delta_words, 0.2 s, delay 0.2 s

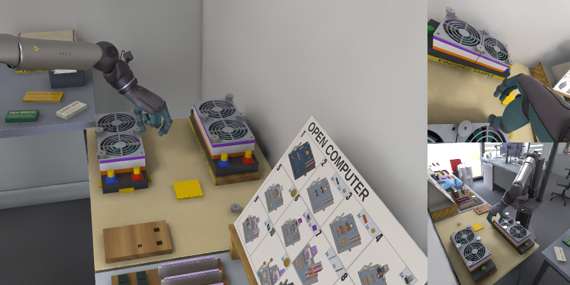R -151 725 1188, 0 100 -1, 98 0 -17, 37, tips 15 21 124, 24 72 125, 6 72 125, -10 41 66, -21 39 60. Base. Camera 848, 1 54 84, 100 -2 0

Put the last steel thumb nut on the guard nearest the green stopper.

R right 65 down 15 near 57 ccw 20 open 1t500500500i500500500m500500500r500500499l500500500 B500500500
